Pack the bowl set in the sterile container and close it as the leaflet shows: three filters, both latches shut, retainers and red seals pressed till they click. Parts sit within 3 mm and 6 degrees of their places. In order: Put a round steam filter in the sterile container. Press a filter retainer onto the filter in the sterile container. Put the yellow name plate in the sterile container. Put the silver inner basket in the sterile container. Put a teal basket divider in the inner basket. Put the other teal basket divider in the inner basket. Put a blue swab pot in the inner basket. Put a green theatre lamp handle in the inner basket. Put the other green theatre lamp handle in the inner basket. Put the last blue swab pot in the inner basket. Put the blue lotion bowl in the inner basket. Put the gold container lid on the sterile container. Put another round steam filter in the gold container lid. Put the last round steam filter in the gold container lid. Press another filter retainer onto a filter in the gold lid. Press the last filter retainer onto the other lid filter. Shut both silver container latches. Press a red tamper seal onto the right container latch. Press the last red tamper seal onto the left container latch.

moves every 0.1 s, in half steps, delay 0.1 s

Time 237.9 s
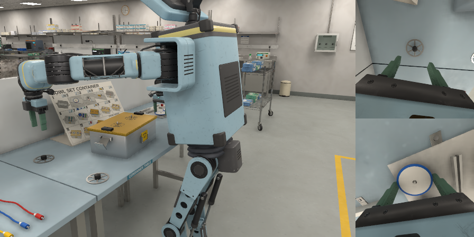C516 R469623697499600500419499559089e534532674 L352590516500600502581501441070e408523463

R494432479500502500500e516462508 L500498500
R491428459499504498500e518464506
R482428438500506500500e514466505
R478440420500506500500
R474448409500506500500
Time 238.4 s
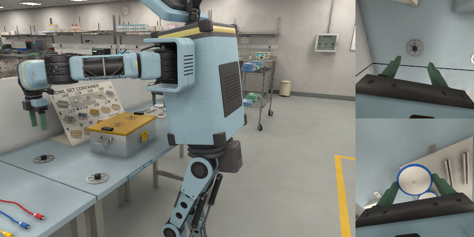C516 R467607689499600500421499561089e538523676 L352590516500600502581501441070e408523463

R473456404
R474464401499504498500
R474468401499504498500e467482493
R472470400500504500500e460480491
R472472400498504501500e454482490
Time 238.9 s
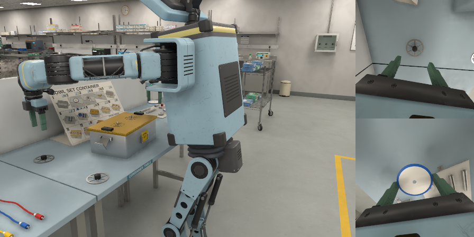C516 R461595663499600500423499564089e534519675 L352590516500600502581501441070e408523463

R474480399497504500500
R472478400499504498500
R471476398500504500500
R473482397500504500500e435488472
R473486397498504501500e431488467
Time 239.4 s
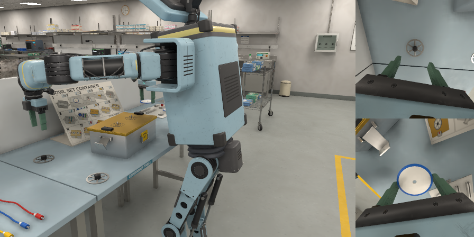C516 R453588633499600500426499568089e516515670 L352590516500600502581501441070e408523463

R471484398498504501500e430488463
R473486397e427494458
R471484395500502500500e426492451
R471488395500504500500e427494446
R471490395498504501500e430496440
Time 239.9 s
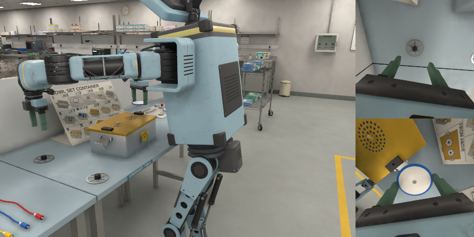C516 R446585608499600500428500570089e500512660 L352590516500600502581501441070e408523463

R473492397498504501500e432498436
R473492397500504500500e436498431
R473494397500504500500e438502424
R471494395498504501500e443502420
R473498397498504501500e447504417
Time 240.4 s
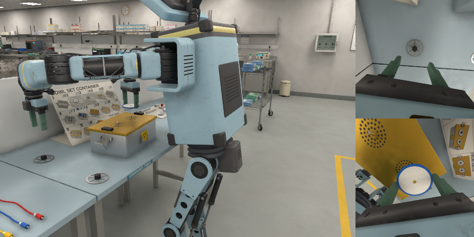C516 R438582580499600500431500572089e482512642 L352590516500600502581501441070e408523463

R473502397500506500500e452508413
R471504398500506500500e458510411
R475510403498506501500e464514412
R480514426498504501500e478514433
R487514454498504501500
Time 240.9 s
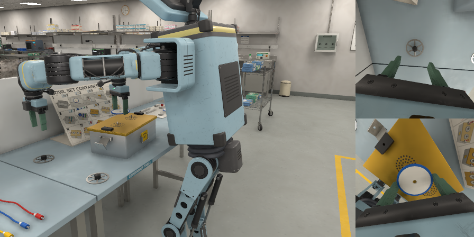C516 R431583553500600499435500576089e469514618 L352590516500600502581501441070e408523463

R493512478
R497508490500502500500
hold
hold
R500500500
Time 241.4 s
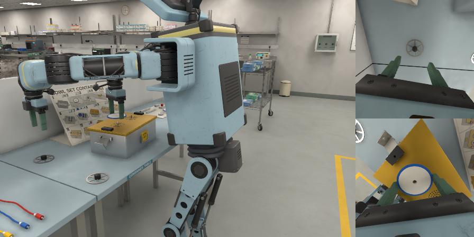C516 R429586546500600499437500577089e468516611 L352590516500600502581501441070e408523463

hold
hold
R501522502
R502542503
R501544502501500502500
R500532500
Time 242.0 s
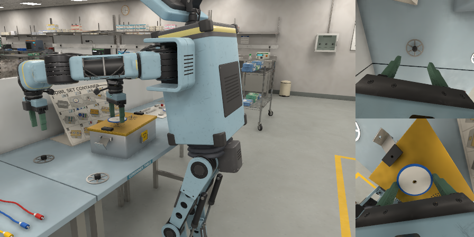C516 R430591546500600499437500577089e468519611 L352590516500600502581501441070e408523463

R500524500
R502520499
hold
R500504500
hold
hold
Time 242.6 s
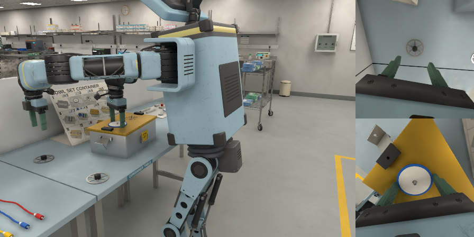C516 R430596546499600499437500577089e467522611 L352590516500600502581501441070e408523463

R500504500500500500515
hold
hold
hold
hold
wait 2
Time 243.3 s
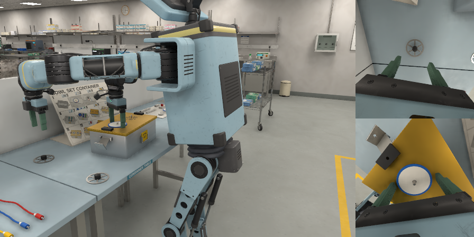C516 R429596546499600499437500577104e467522611 L352590516500600502581501441070e408523463

hold
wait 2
R505482509
R508462524e505468526
R516456556
R525468587500500500504
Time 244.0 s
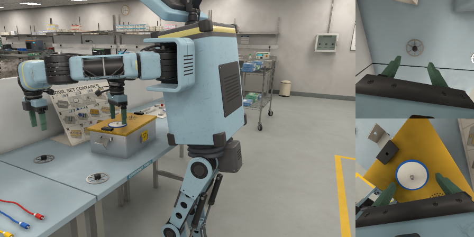C516 R431591550499600499437500577104e468519614 L352590516500600502581501441070e408523463

R530482603
R531488608e546480594
R533494607502500499500
R533496607
R533500607
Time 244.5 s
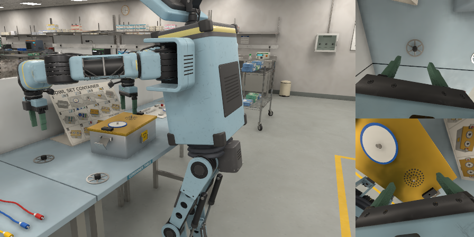C516 R439587577499600500437499577108e479514638 L352590516500600502581501441070e408523463

R533500607e568492577
R533502607e571492571
R531502605e575496566
R533506607e578500561
R531504608e580500554
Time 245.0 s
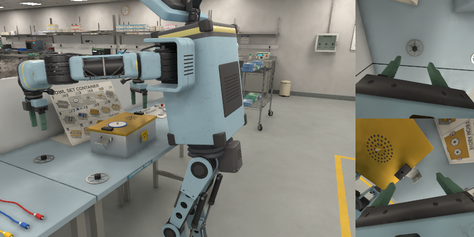C516 R448587606499600500437500577108e497513658 L352590516500600502581501441070e408523463

R531506608e581502548
R533508607e579504542
R531508605e578506535
R531508605e576506529
R531508605e571506523
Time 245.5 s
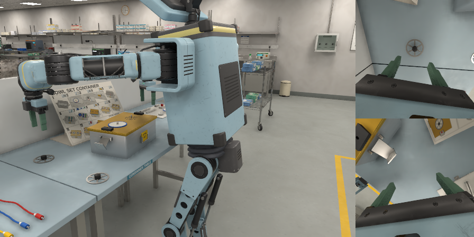C516 R456589634499600500437499577108e519513671 L352590516500600502581501441070e408523463

R533512607e568510518
R533512607e562508515
R533512607
R533514604
R530512606
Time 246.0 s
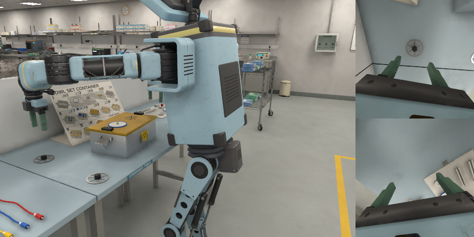C516 R465592663499600500437499577108e537516676 L352590516500600501581501441070e408523463

R531516605
R533518607e524506502
R531518605e516504500
R530520603e508508501
R533526604e498512501
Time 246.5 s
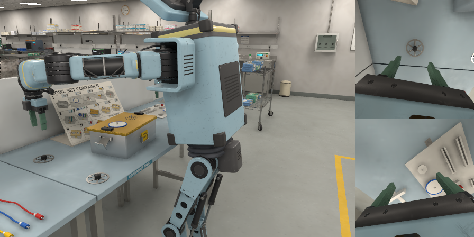C516 R473596692499600500437499577108e545518676 L352590516500600502581501441070e408523463

R532528602e494516499
R529530599
R529540592
R520538568
R511534540
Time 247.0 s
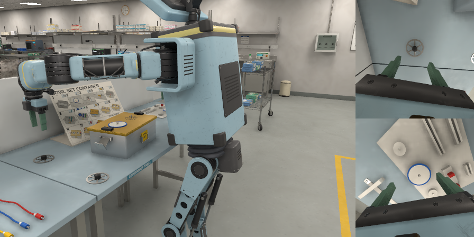C516 R481605718499600500437499577108e542523676 L352590516500600502581501441070e408523463

R502524519
R501512507
R500504503
hold
hold
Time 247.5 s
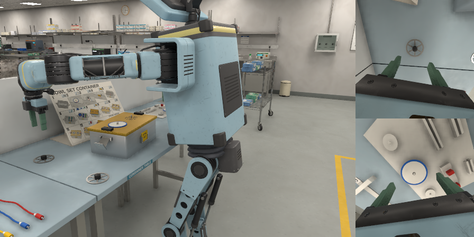C516 R482609722499600501437499577108e539527676 L352590516500600502581501441070e408523463

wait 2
R500520497
R502540496499500498500
R500552497
R499550498
R499542498
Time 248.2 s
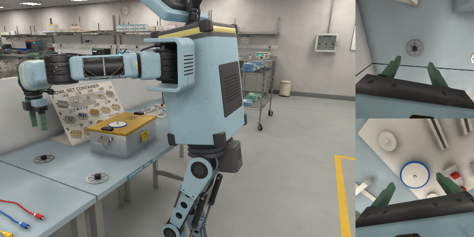C516 R482616721500600500437500577108e536531675 L352590516500600502581501441070e408523463

R502530499
R500514500
hold
R500500500
R502500499500500500478
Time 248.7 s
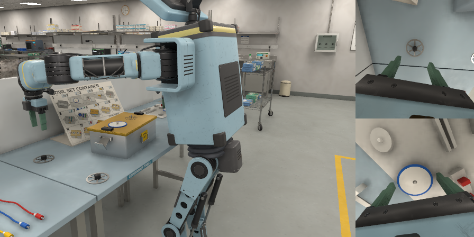C516 R482623721499600500437499577108e534535674 L352590516500600502581501441070e408523463

hold
hold
hold
hold
hold
R500476500e504480505
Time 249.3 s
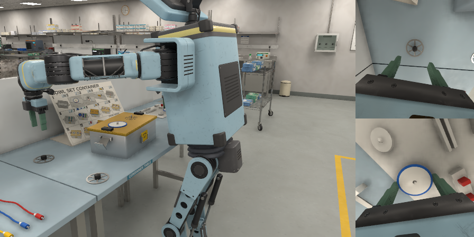C516 R482623721499600500437499577088e534535674 L352590516500600502581501441070e408523463

R498450497
R493428478
R487424454
R480428432
R475438416
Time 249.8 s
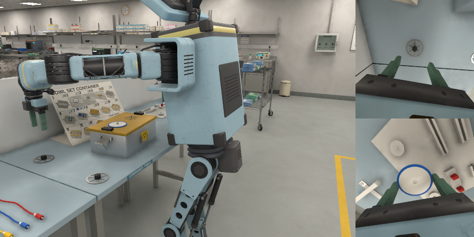C516 R480607714499600501437499577088e540526676 L352590516500600502581501441070e408523463

R472448405e522468503
R471456401e511472501
R471464398e503480500
R470466397e492484499
R469472395e483486498
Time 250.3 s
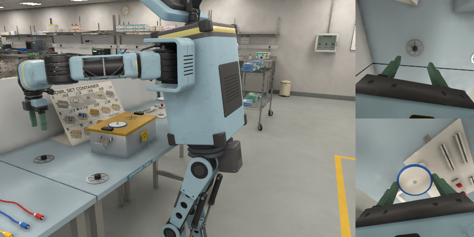C516 R473595688499600500437499577088e546518677 L352590516500600502581501441070e408523463

R469474395e476486498
R470478394
R467478393
R467476393
R469482392e443484489
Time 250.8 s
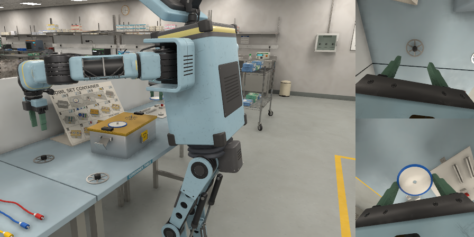C516 R464588657499600500437499577088e536514676 L352590516500600502581501441070e408523463

R470486394e438484485
R467484393e432486482
R469488392e427490478
R469488392e424490471
R469488392e420490466
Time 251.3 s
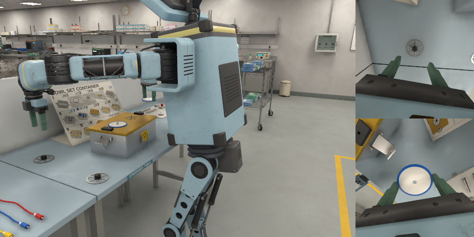C516 R456585631500600500437500577088e522511672 L352590516500600501581501441070e408523463

R469490392e420490459
R469498392e417496453
R466492392
R469498392
R469500392
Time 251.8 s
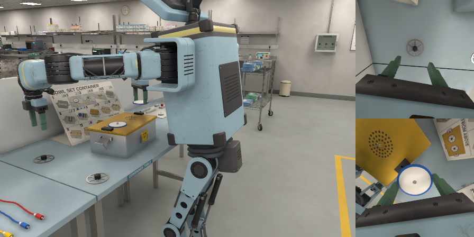C516 R448582602500600500437500577088e500509660 L352590516500600502581501441070e408523463

R470504394e426502428
R471508398e433502428
R478514423
R485516451
R492514476
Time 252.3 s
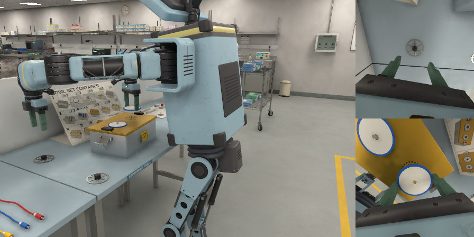C516 R441585577500600500437500577088e482511642 L352590516500600502581501441070e408523463

R497508490
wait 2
R500500500
hold
R500500500500502500500
hold
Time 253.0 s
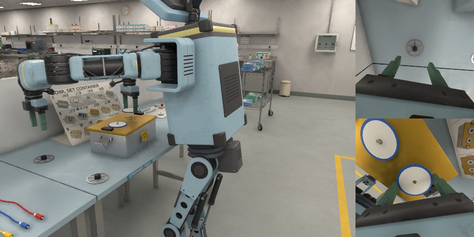C516 R440586575500600499437500577088e479512639 L352590516500600502581501441070e408523463

hold
R500520500
R502538499501500502500
R502540499
R500528500
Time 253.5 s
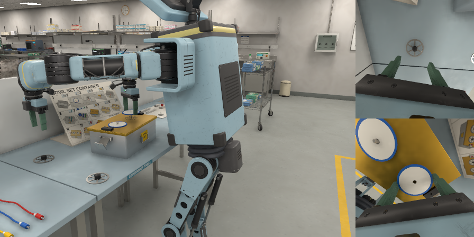C516 R440590575500600500437500578088e479515638 L352590516500600502581501441070e408523463

R500524500
R500520500
R500510500
hold
hold
